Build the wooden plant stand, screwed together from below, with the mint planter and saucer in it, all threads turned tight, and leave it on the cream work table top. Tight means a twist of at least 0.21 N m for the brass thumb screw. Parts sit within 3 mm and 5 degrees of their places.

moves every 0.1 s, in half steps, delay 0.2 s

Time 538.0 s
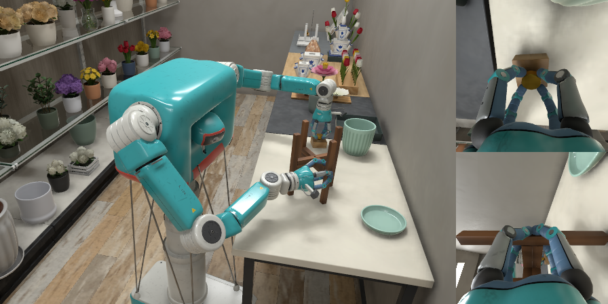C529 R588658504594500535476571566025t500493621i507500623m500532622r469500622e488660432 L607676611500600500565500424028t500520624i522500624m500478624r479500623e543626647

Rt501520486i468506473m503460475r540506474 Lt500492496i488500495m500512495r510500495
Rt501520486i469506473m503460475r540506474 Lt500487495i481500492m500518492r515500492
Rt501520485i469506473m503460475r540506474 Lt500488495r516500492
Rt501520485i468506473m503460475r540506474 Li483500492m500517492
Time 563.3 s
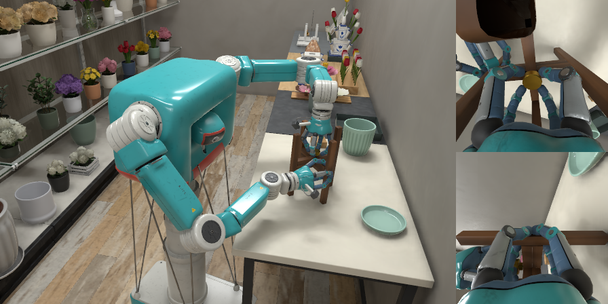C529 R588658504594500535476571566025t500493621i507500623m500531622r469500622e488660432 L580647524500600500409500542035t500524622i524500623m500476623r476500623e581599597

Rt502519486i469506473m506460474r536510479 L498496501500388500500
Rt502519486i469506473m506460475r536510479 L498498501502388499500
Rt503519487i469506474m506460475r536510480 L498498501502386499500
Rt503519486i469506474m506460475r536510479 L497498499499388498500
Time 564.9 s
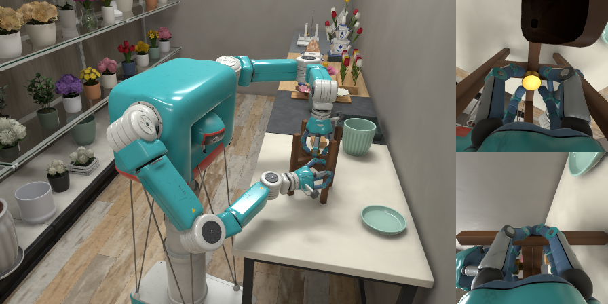C529 R588658504594500535476571566025t500493621i507500623m500531622r469500622e488660432 L580647524500600500597500477037t500525623i525500623m500475623r475500623e581598597

Rt503519487i469506474m507460475r536510480 L497498499500388500500
Rt503519487i469506474m507460475r536510480 L498496501500386500500e500494500
Rt503519487i469506474m507460475r536510480 L498496501500396500500
Rt503519487i469506474m507460475r536510480 L498496501500412500500
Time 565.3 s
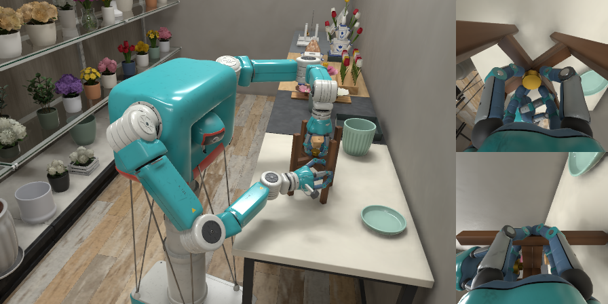C529 R588658504594500535476571566025t500493621i507500623m500531622r469500622e488660432 L580647523500600500583500556037t500525623i525500623m500475623r475500623e581599597

Rt503519487i469506474m507460475r536510480 L498498501500440500500
Rt503519487i469506474m507460475r536510480 L498498501500472500500
Rt503519487i469506474m507460475r536510480
Rt503519487i469506474m507460475r535510480
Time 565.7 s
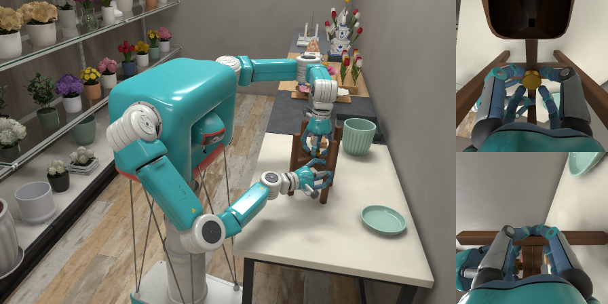C529 R588658504594500535476571566025t500493621i507500623m500531622r469500622e488660432 L580647524500600500542500591037t500525623i525500623m500475623r475500623e581598597

Rt503519487i469506474m507460475r535510480
Rt503519487i469506474m507460475r535510480 L497498499500504500500t500494500i495500500m500505500r505500500
Rt503519487i469506474m507460475r535510480 L496498501500508500500
Rt503519487i469506474m507460475r535510480 L497498502500534500500t500494500i495500500m500505500r505500500
Rt503519487i469506474m507460475r535510480 L497498502500574500500t500499499i495500500m500505500r505500500
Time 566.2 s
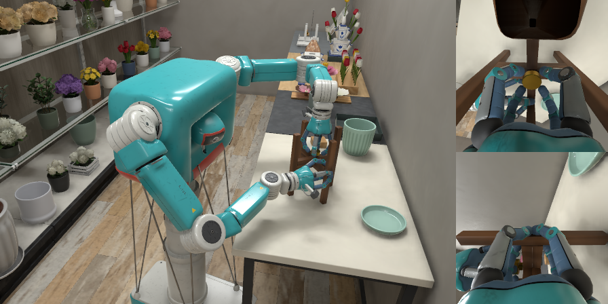C529 R588658504594500535476571566025t500493621i507500623m500531622r469500622e488660432 L580647524500600500540500591035t500524624i524500623m500476623r476500623e581598597

Rt503519487i469506474m507460475r535510480 L498498501500602500500t500496498i496500498m500504498r504500498
Rt503519487i469506474m507460475r535510480 L497498499500612500500t500490496i489500495m500512494r513500494
Rt503519487i469506474m507460475r535510480 L498498501500612500500t500487494i484500492m500517491r517500491
Rt503519487i469506474m507460475r535510480 L498496501500612500500r517500492
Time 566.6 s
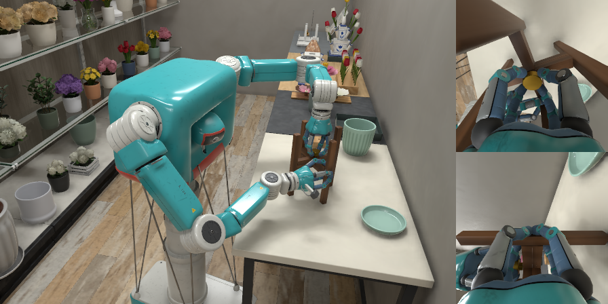C529 R587658504594500535476571566025t500493621i507500623m500531622r469500622e488660432 L579647524500600500578500563028t500521623i520500623m500480624r479500624e581598597

Rt503519486i469506474m507460475r535510480 L497496499500612500500t500488494
Rt503519486i469506474m507460475r535510480 L497496499500612500500i484500492m500517492r517500492
Rt503519486i469506474m507460475r535510480 L498496501500614500500
Rt503519487i469506474m507460475r535510480 L498496501498614501500t500487494i483500491m500518491r518500491
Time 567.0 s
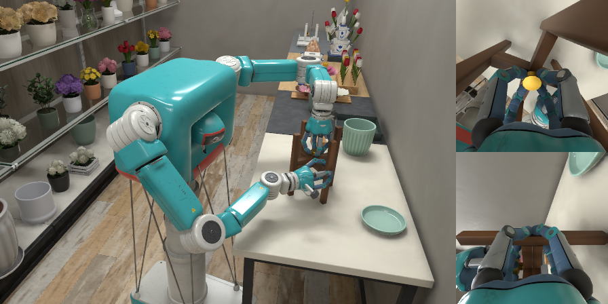C529 R587658504594500535476571566025t500493621i507500623m500531622r469500622e488660432 L579648524500600501599500485025t500519623i519500623m500480623r480500623e581599597

Rt503519486i469506474m507460475r535510480 L497496499498612501500
Rt503519487i469506474m507460475r535510480 L497496499500612500500i482500491m500519491
Rt503519487i469506474m507460475r535510480 L498496501500612500500t500486494r519500491
Rt503519487i469506474m507460475r535510480 L497496502500614500500m500520490r519500490e500492500
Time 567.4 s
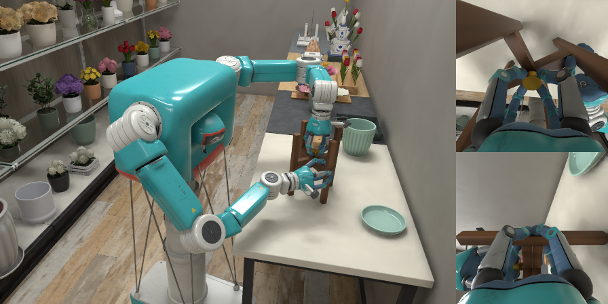C529 R587658504594500535476571566025t500493621i507500623m500531622r469500622e488660432 L579648524500600500563500423025t500519623i519500622m500480623r480500623e581599597

Rt503519486i469506474m507460475r535510480 L497496502500614500500t500486493i481500490r520500490
Rt503519486i469506473m507460475r535510480 L498496501500612500500m500520489
Rt503519486i469506474m507460475r535510480 L498496501498612501500t500485493i480500490m500521489r521500489
Rt503519487i470507475m507460475r535510480 L498496501500612500500
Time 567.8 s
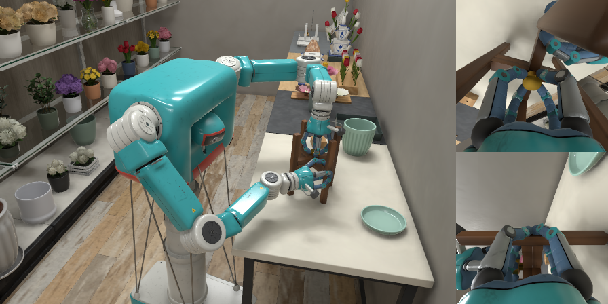C529 R587658504594500535476571566025t500493621i507500623m500531622r469500622e488660432 L579648524500600501475501403025t500519623i519500622m500481623r480500623e581598597

Rt503519487i469506474m507460475r535510480 L497496499500612500500t500485492i480500489m500522488
Rt503519487i469506474m507460475r535510480 L497496499500612500500t500484492i479500489
Rt503519486i469506473m507460475r535510480 L498496501500614500500
Rt503519486i469506474m507460475r535510480 L498496501500614500500
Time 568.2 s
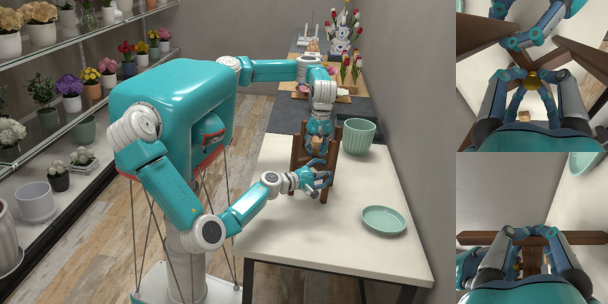C529 R587658504594500535476571566025t500493621i507500623m500531622r469500622e488660432 L579648524500600500412500453025t500519623i519500622m500481623r480500623e581599597

Rt503519486i469507474m507460475r535510480 L498496501500612500500
Rt503519487i470507475m507460475r535510480 L498496501500612500500
Rt503519486i469507474m507460475r535510480 L498494501500614500500
Rt503519486i469506474m507460475r535510480 L497494502500614500500
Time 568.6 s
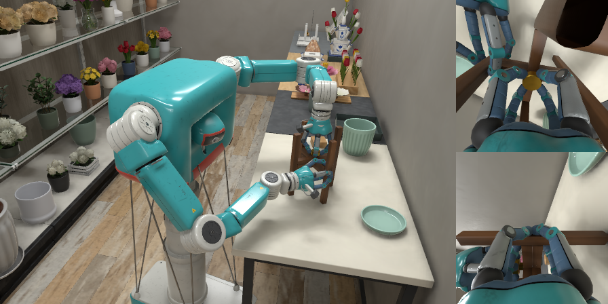C529 R588658504594500535476571566025t500493621i507500623m500531622r469500622e488660432 L579648524500600500406500534025t500519623i519500622m500481623r480500623e581599597

Rt503519486i469506473m507460475r535510480 L497496499500602500500
Rt503519487i469506474m507460475r535510480 L497496499500584500500
Rt503519487i469506474m507460475r535511480 L497496499500558500500
Rt503519486i469506473m507460474r535511480 L498496501500528500500
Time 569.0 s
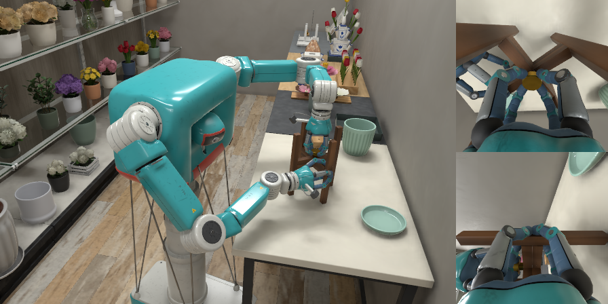C529 R588657504594500534476571566025t500493621i507500623m500531622r469500622e488660432 L579648524500600500460500591025t500519623i519500622m500481623r480500623e581599597

Rt503519486i469506473m507460474r535511480 Li479499489r522499488
Rt503519486i469507474m507460475r535511480
Rt503519486i470507475m507460475r535511480
Rt503519486i470507474m507460474r535511480 L497494499500496500500t500492497i489500495m500512495r512500495
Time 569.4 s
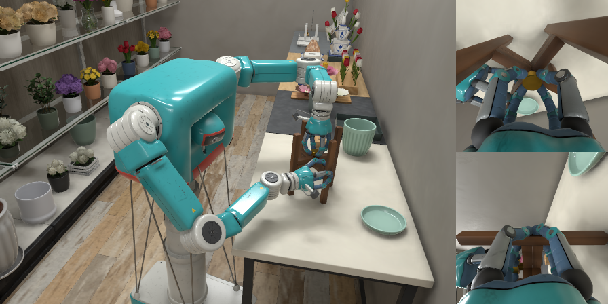C529 R588658504594500535476571566025t500493621i507500623m500531622r469500622e488660432 L579648524500600500485500599025t500519623i519500622m500481623r480500623e581600597

Rt503519487i469506474m507460475r535511481 L497494499500494500500t500499500i499500500m500501500r501500500
Rt503519486i468506473m507460475r535511480 L498496501500470500500t500501500i501500500m500499500r499500500
Rt503519486i469506474m507460475r535511480 L498496501500428500500t500502500i502500500m500497500r498500500
Rt503519486i469507474m507460475r535511480 L498496501502398499500t500503499i503500499m500497499r497500499e501492497
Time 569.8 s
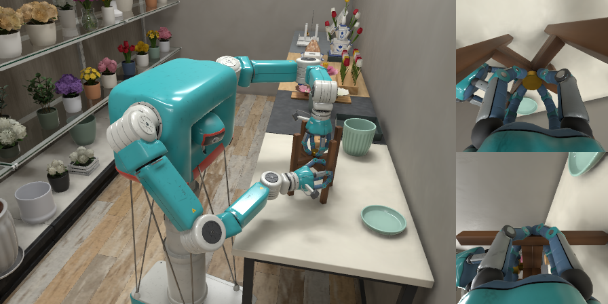C529 R588658504594500535476571566025t500493621i507500623m500531622r469500622e488660432 L579648524500600500483500599026t500520624i520500623m500480623r480500623e581599597

Rt503519487i469506474m507460475r535511481 L498496501502388499500t500503499m500497499
Rt503519487i469506474m507460475r535511481 L498498501499386498500i502500500m500498500r498500500
Rt503519486i469506474m507460475r535511480 L498498501499388498500t500502500i502500500
Rt503519487i469506474m507460475r535511481 L498498501500388500500i502500501
